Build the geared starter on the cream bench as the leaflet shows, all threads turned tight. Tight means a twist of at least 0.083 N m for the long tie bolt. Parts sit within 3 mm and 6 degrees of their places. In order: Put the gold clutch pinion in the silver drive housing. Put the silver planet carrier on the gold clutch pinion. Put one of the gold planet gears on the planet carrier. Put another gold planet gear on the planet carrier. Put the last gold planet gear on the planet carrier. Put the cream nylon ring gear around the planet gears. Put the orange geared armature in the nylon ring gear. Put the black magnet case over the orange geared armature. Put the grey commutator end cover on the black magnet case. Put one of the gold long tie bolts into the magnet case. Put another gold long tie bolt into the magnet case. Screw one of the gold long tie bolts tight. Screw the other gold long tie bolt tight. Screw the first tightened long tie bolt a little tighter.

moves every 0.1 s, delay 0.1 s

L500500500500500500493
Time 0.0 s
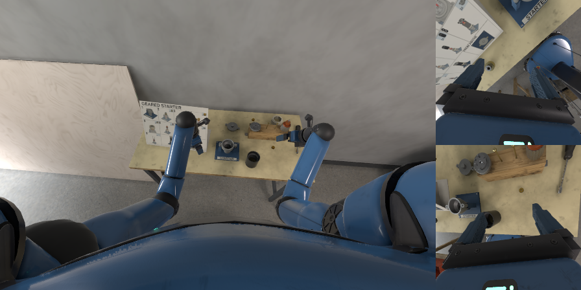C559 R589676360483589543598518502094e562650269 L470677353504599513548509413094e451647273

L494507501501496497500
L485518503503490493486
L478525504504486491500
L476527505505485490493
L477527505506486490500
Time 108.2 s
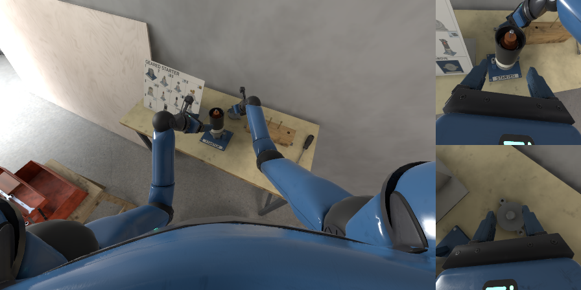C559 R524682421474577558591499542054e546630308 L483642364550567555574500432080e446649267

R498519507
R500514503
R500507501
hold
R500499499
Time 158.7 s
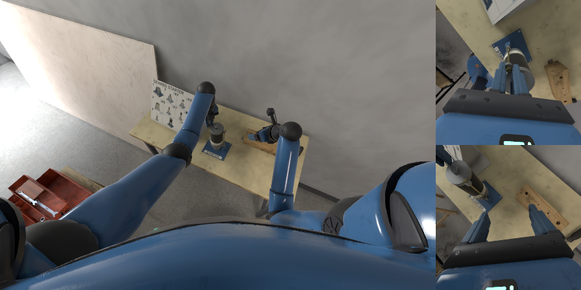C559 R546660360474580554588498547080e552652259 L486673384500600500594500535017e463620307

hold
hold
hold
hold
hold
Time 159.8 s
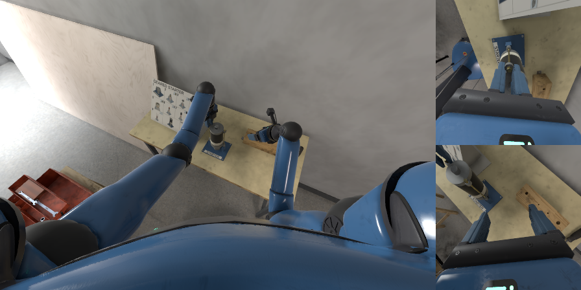C559 R546660360474580554588498547080e552652259 L486673384500600500554500584017e463619308

L500499500500445500500
L500500500500446500500
L499500500500446500500
L500500499500446500500
L500499500500446500500
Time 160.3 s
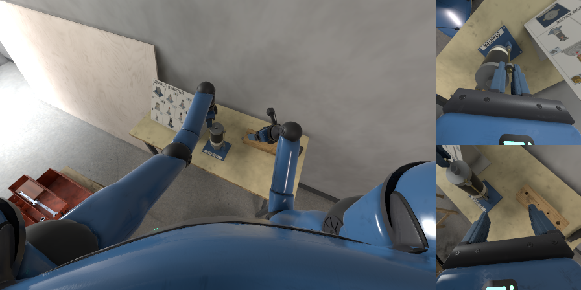C559 R546660360474580554588498547080e552652259 L486673384500600500454500589017e463620307

L500500500500446500500
L500500500500445500500
L500500499500445500500
L500499500500446499500
L500499500500446499500
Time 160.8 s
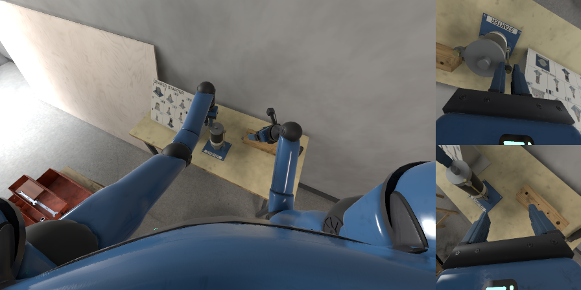C559 R546660360474580554588498547080e552652259 L486674384500600500400500504017e463619307

L500499500500446500500
L500500499500446500500
L500500499500445500500
L500500500500446500500
L500500500500446500500
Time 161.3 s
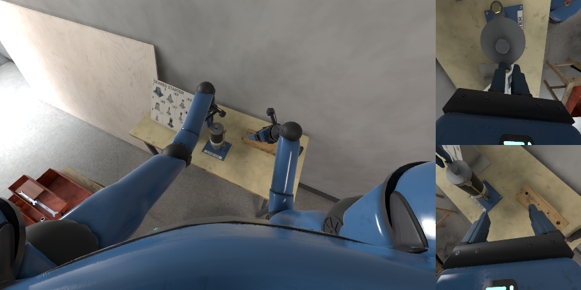C559 R546660360474580554588498547080e552652259 L486673384500600500455500411017e463620307

L500500500500446500500
L500499500500446500483
L500499500500445500500
L500500500500453500500
L500500499500492500500
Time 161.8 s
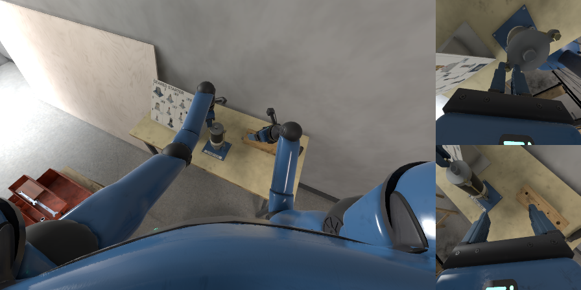C559 R546660360474580554588498547080e552652259 L486673384500600500545500411011e463619308

L501500498500534500500
L501500498500552500500
L501500498500555500500
L501500498499556500500
L501500497499556500500
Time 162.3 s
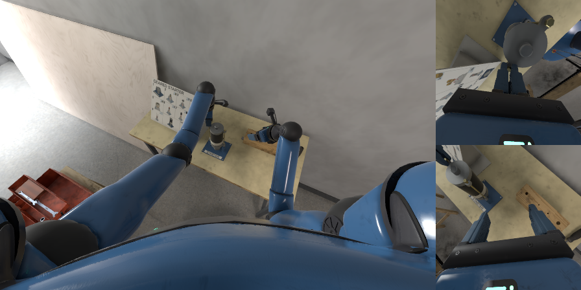C559 R546660360474580554588498547080e552652259 L486673384500600501479501402008e463619307

L501500497500555500500
L501499497499555500500
L501499496499556500500
L500499496499556500500
L500499496499556500500
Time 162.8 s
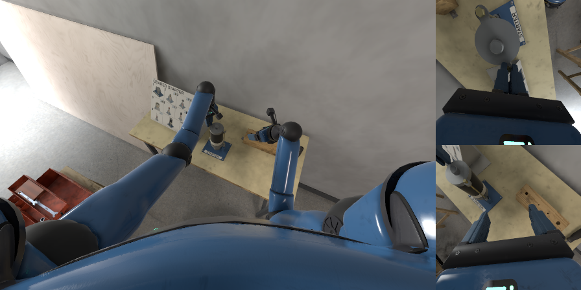C559 R546660360474580554588498547080e552652258 L486673384500600501405500469008e463619307

L500499496499556500500
L500499496499555500500
L499499496500555500500
L499499496500556501500
L499499496500556501500
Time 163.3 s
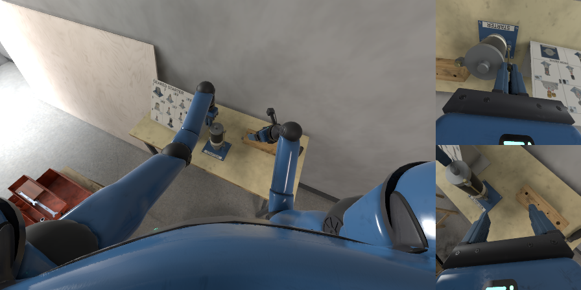C559 R546660360474580554588498547080e552652258 L486673384501600501426500567008e463619307

L499499496499555501500
L498499497499555501500
L498499497500556501500
L498499497500556501500
L498499497500555501500
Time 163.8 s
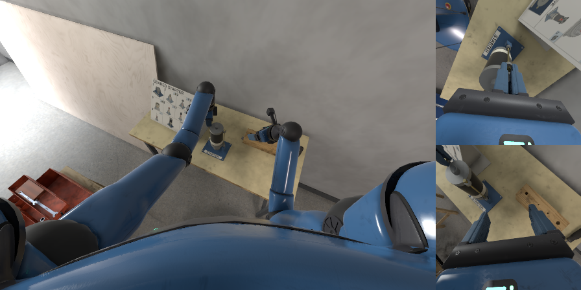C559 R546660360474580554588498547080e552652259 L486674384501600501521499598008e463619307

L498499498499555500510
L498499498499556500508
L498499498500552501500
L498499498501532501500
L499499499500511500500
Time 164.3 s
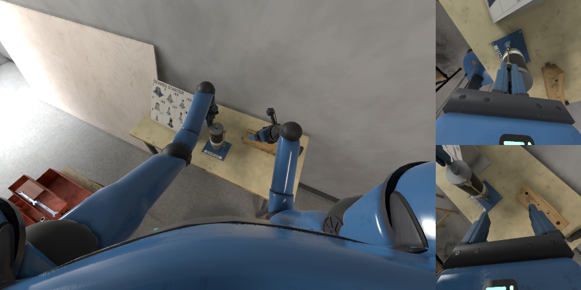C559 R546660360474580554588498547080e552652259 L486673384500600500593500537019e463620307

hold
hold
hold
hold
hold
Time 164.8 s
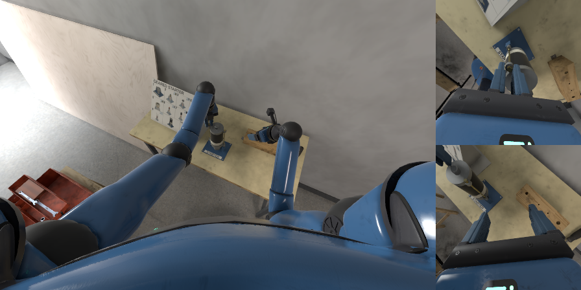C559 R546660360474580554588498547080e552652259 L486673384500600500594500534016e463619307

hold
hold
L500500500500477500500
L500500500500454500500
L500499500500447500500
L500499500500446500500
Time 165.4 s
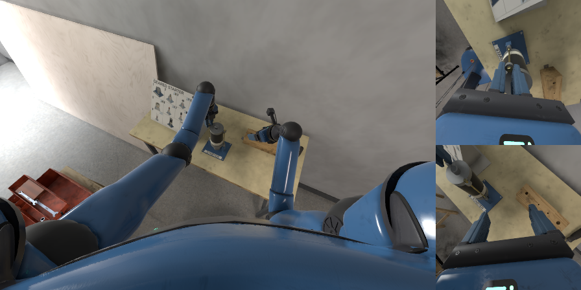C559 R546660360474580554588498547080e552652259 L486673384500600500570500571016e463619308

L500500499500445500500
L500500499500445500500
L500500500500446500500
L500500500500446500500
L500500500500446500500
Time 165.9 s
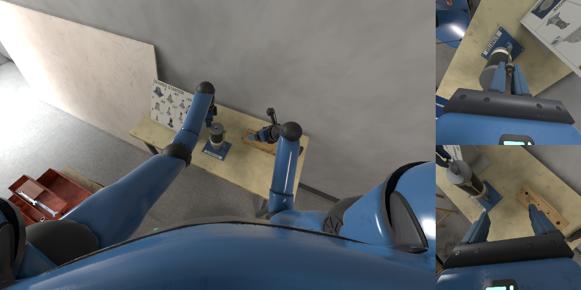C559 R546660360474580554588498547080e552652259 L486673384500600500463500593016e463620307

L500500500500446500500
L500499499500446500500
L500499499500445500500
L500500500499446500500
L500500500500446500500
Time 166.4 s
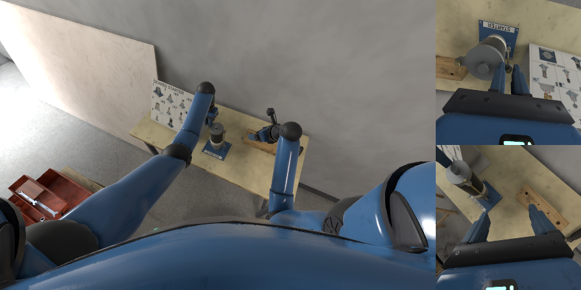C559 R546660360474580554588498547080e552652259 L486674384500600500403500525016e463619308

L500499500500445500500
L500500500500446499500
L500499500500446500500
L500500499500446500500
L500500500500446500500
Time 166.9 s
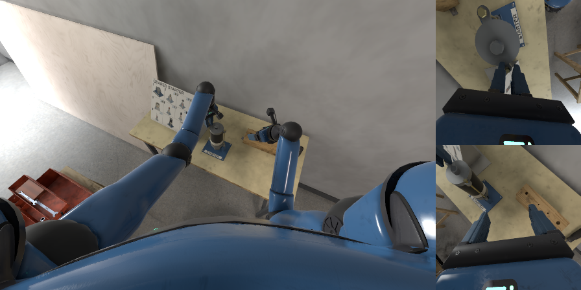C559 R546660360474580554588498547080e552652259 L486673384500600500430500429016e463619307

L500500500500445500500
L500499500500445500500
L500499499500446500483
L500499500500446500500
L500500500500453500500
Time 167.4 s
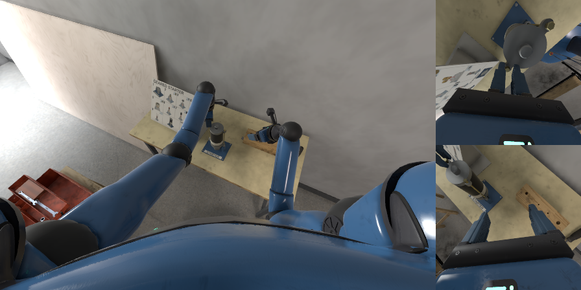C559 R546660360474580554588498547080e552652259 L486673384500600500526500404016e463619308

L501500498500492500500
L500500498500534500500
L501500498500552500500
L501500498500555500500
L501500498500555500500
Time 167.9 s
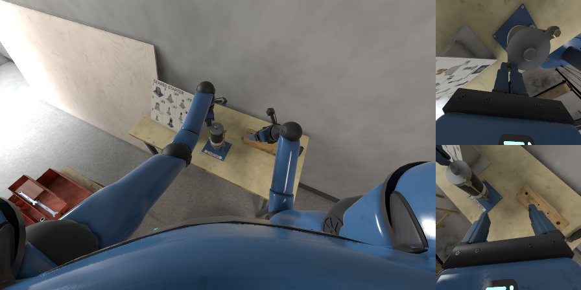C559 R546660360474580554588498547080e552652259 L486673384500600501500501400008e463619307

L501500497499556500500
L501500497499556500500
L501500497499556500500
L500500496499556500500
L500500496500555500500
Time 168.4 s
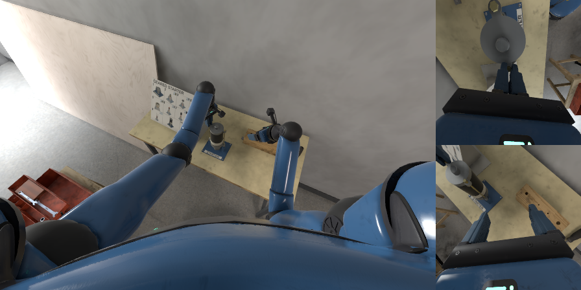C559 R546660360474580554588498547080e552652259 L486673385500600500413501450008e463619307

L500500496500555500500
L500500496499556501500
L500500496499556501500
L499500496499555500500
L499500496499555500500
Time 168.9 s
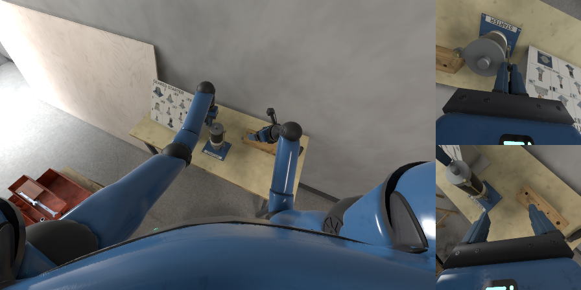C559 R546660360474580554588498547080e552652259 L486673385501600501414500550008e463619307

L499500496499555501500
L499500496500556501500
L498500497500556501500
L498500497499556501500
L498500497499556501500
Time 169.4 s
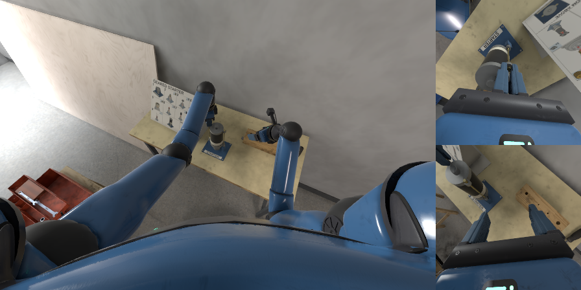C559 R546660360474580554588498547080e552652259 L486673384501600501500499600008e463619307

L498499497500555500500
L498499498500555500510
L498499498500556501508
L498499498500552501500
L499499499500532500500
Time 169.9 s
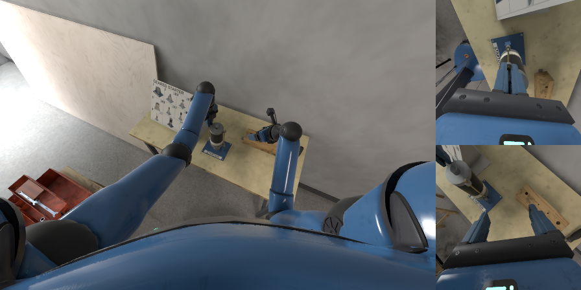C559 R546660360474580554588498547080e552652259 L486673384500600500586500550019e463620307

L500500500500511500500
hold
hold
hold
hold
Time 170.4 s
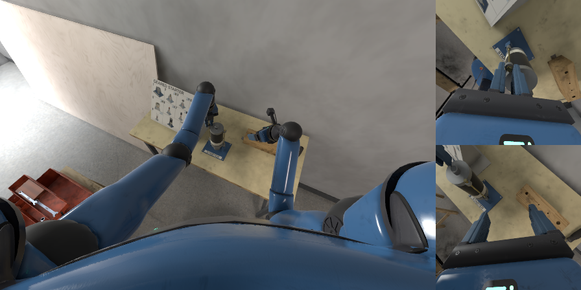C559 R546660360474580554588498547080e552652259 L486673384500600500594500533016e463619307

hold
hold
L500500500500477500500
L500500500500453500500
L500500500500446500500
